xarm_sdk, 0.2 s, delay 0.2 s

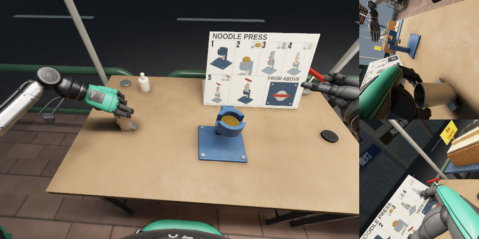R 480 -352 260, 85 51 -16, 50 -86 -9, 96, tips 15 -12 123, 21 106 124, 4 106 125, -13 107 122, -28 104 102. L 484 246 97, 47 -13 -87, 26 96 0, 56, tips 15 -10 125, 23 -82 126, 6 -81 125, -10 -40 66, -21 -39 60. Base. Head 3 47. Camera 112 5 522, 63 4 -78, 6 -100 0
right.set_servo_cartesian([480.5, -352.4, 260.4, -150.5, -79.1, 1.0])
right.set_gripper_position(850)
right.move_thumb(15.0, -12.0, 123.1)
right.move_index(21.1, 105.7, 124.2)
right.move_middle(4.0, 106.3, 125.3)
right.move_ring(-12.5, 106.7, 121.6)
right.move_little(-28.1, 104.4, 102.2)
left.set_servo_cartesian([483.5, 245.8, 97.1, 180.0, 29.3, 164.7])
left.set_gripper_position(496)
left.move_thumb(15.0, -10.2, 124.8)
left.move_index(23.2, -81.7, 125.6)
left.move_middle(5.9, -80.9, 125.5)
left.move_ring(-9.8, -40.1, 66.5)
left.move_little(-21.5, -39.0, 60.0)
base.move(0.0, 0.0, 0.0)
head.move(3.3, 46.5)

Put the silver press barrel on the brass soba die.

right.set_servo_cartesian([480.4, -352.6, 260.4, -150.5, -79.1, 1.0])
left.set_servo_cartesian([483.6, 245.8, 92.8, 179.9, 29.4, 164.7])
left.set_gripper_position(386)
left.move_thumb(16.0, -20.8, 123.8)
left.move_index(23.3, -74.6, 124.7)
left.move_middle(6.0, -73.8, 124.6)
left.move_ring(-9.8, -40.1, 64.5)
left.move_little(-21.5, -39.0, 58.0)
base.move(0.1, 0.1, 0.0)
head.move(3.1, 46.4)
